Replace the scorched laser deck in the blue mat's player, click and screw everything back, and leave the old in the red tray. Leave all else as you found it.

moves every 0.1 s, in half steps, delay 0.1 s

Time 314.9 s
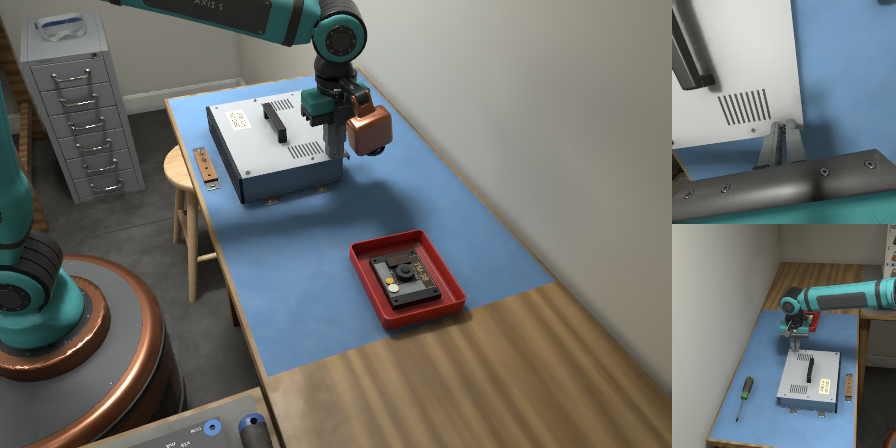C543 R500646453501600501594499534008

R497496502500644503500
R497496502501644502500
R497496502500642500500
R497496502500642500500
R497496502500634500500
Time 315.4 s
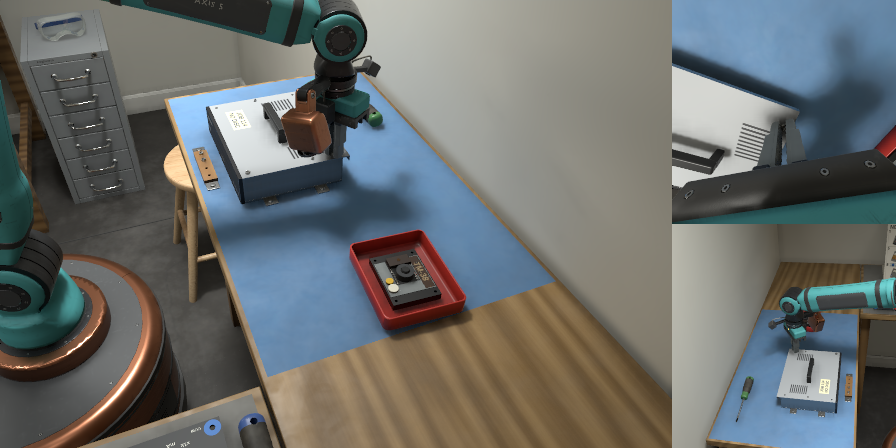C543 R500646453500600500577500436008

R497496502500596500500
R498496501500552500500
hold
hold
hold
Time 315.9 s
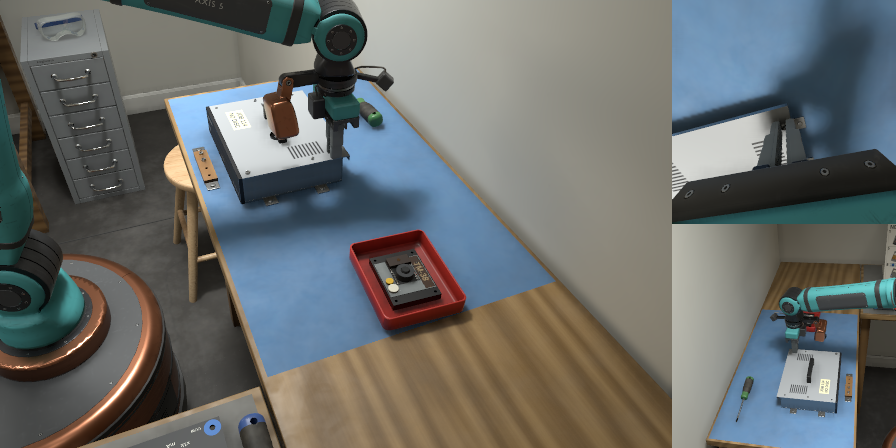C543 R499646453500600499533499406008

hold
R498496501502454499510
R498494501502406499507
R498494501500370500500
R496494501500358500500
R496496501500358500500
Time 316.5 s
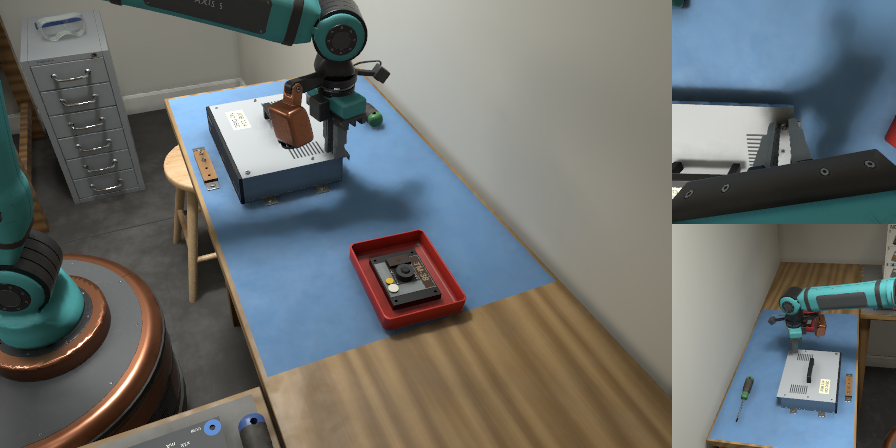C543 R500645453500600500568500427015

R496496501500356500500
R497498500500358500500
R498498501499356498500
R498498501499358498500
R498496501500356500500
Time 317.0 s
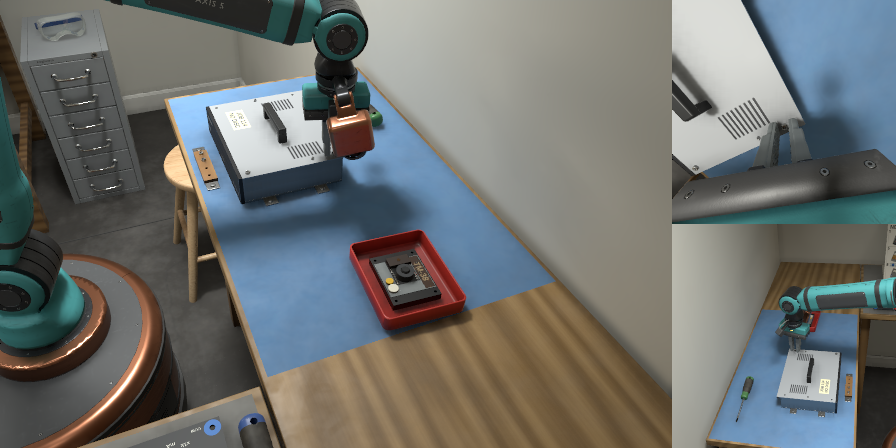C543 R499645453499600500597500522015

R497496500500358500500
R497498500500356500500
R497498500502358499500
R496496501502358499500
R497496500502358499500
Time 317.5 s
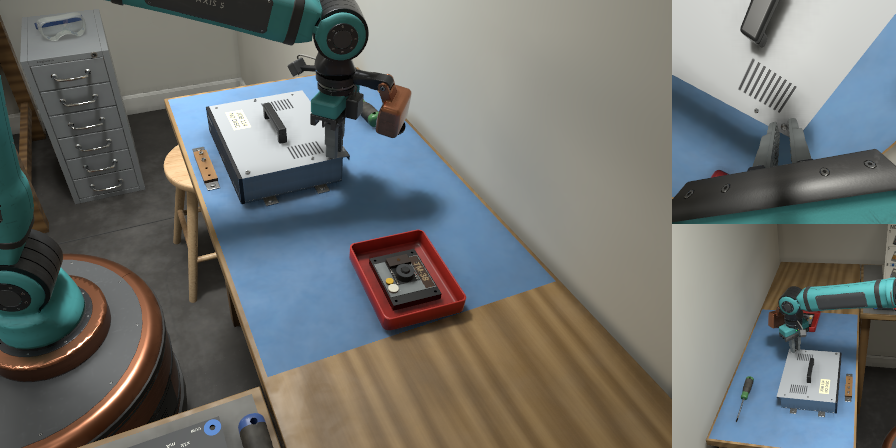C543 R499645453500600500529500596015

R497496500500356500500
R498498501500356500500
R498498501500356500500
R498498501500358500500
R497496500500358500500
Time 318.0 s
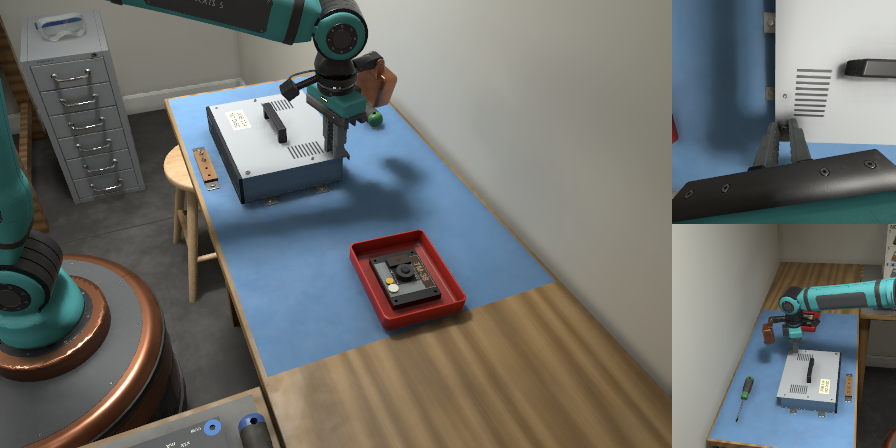C543 R499645453500600500432500573015

R497496500500358500500
R497498500500356500500
R498498501500356500500
R498498501500356500500
R498498501500358500500
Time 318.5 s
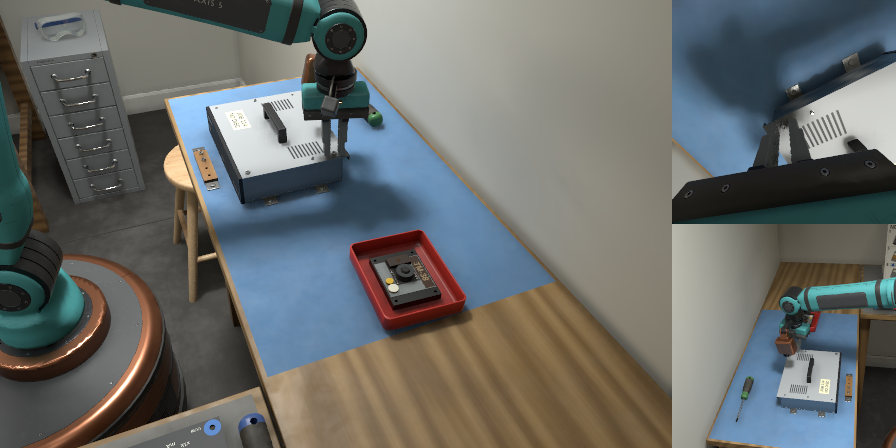C543 R499645453500600500403500477015

R498498501500358500500
R498498501498358501500
R498498501498364501500
R497500500498404501500
R497498500500448500500
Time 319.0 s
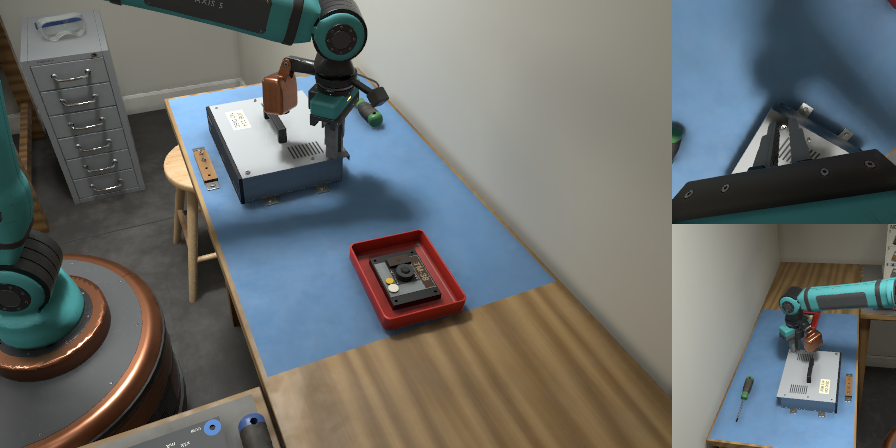C543 R500645453500600500461500408015

hold
hold
hold
hold
R497498502500548500485
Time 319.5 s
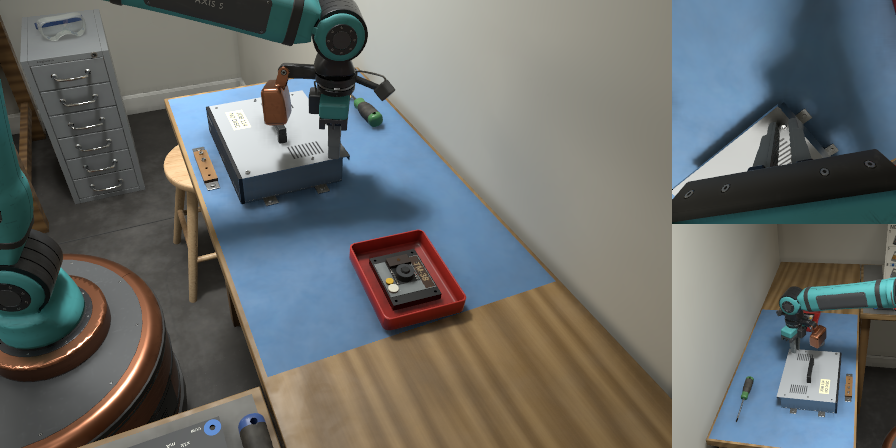C543 R500646453500600500492500400015

R497498502500594500500
R498498501500630500500
R497498500500640500500
R497498500500642500500
R497498500500644500500
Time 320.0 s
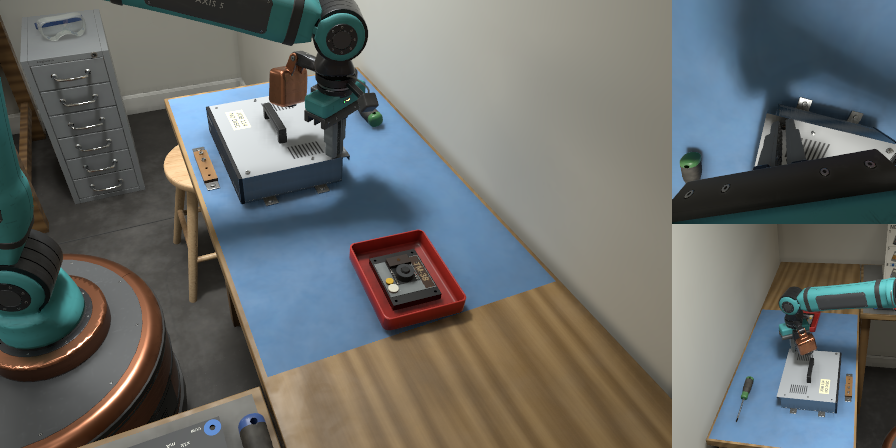C543 R500646453500600500436500423007

R497498500500644500500
R497498500500644500500
R497498500500642500500
R497498500499642498500
R496498501499642498500
